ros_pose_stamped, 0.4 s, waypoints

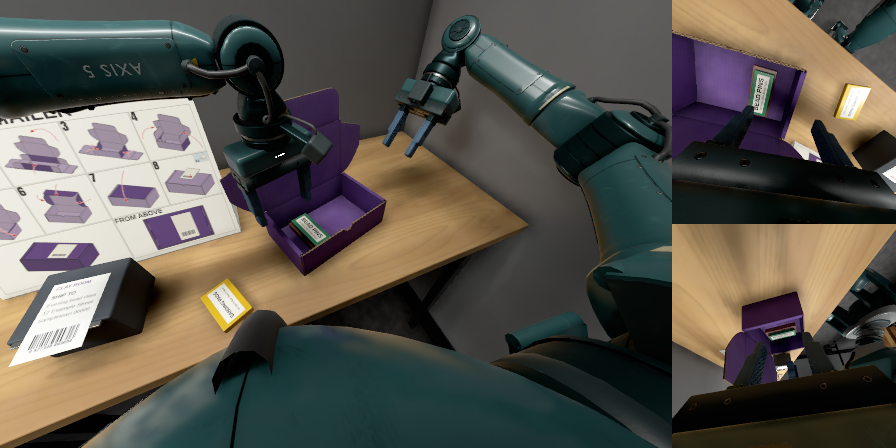R 498 -279 158, -26 58 -77, -92 -39 2, 50. L 402 -17 137, 0 -1 -100, -44 90 -1, 81. Base. Head -16 48. Camera 105 -22 399, 65 -19 -74, -28 -96 0
right_pose: {position: {x: 0.4976, y: -0.2788, z: 0.1576}, orientation: {x: -0.783, y: 0.520, z: 0.288, w: 0.180}}
right_gripper: {position: 0.0499}
left_pose: {position: {x: 0.4023, y: -0.0172, z: 0.1368}, orientation: {x: -0.226, y: 0.974, z: -0.005, w: 0.001}}
left_gripper: {position: 0.0806}
base: {forward: 0.0000, left: 0.0000, turn_left: 0.000}
head: {pan: -0.286, tilt: 0.830}

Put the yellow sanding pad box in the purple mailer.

right_pose: {position: {x: 0.4977, y: -0.2787, z: 0.1573}, orientation: {x: -0.783, y: 0.520, z: 0.288, w: 0.180}}
left_pose: {position: {x: 0.3320, y: 0.0939, z: 0.1109}, orientation: {x: -0.259, y: 0.966, z: -0.001, w: -0.002}}
base: {forward: 0.0000, left: 0.0001, turn_left: 0.001}
